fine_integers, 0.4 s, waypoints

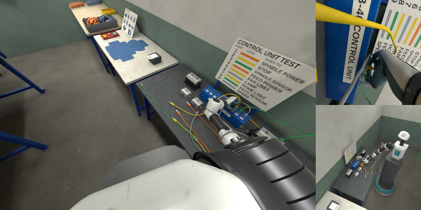R 270 -689 103, -61 -68 -40, 71 -70 12, 1, tips 14 36 106, 19 58 108, 7 45 62, -10 44 56, -22 42 51. Base. Head -18 55. Camera 59 -28 730, 54 -18 -82, -32 -95 0
26991,-68886,10318,21300,7894,-13085,110,1398,3556,10553,1881,5849,10779,668,4482,6227,-1018,4353,5570,-2218,4172,5060,0,0,0,-3228,9592

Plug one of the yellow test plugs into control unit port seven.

27241,-68607,10515,21300,7958,-13172,0,1879,4604,9960,2037,4852,10031,668,4432,6677,-1018,4203,5970,-2168,4022,5360,-4,-2,-5,-3241,9592
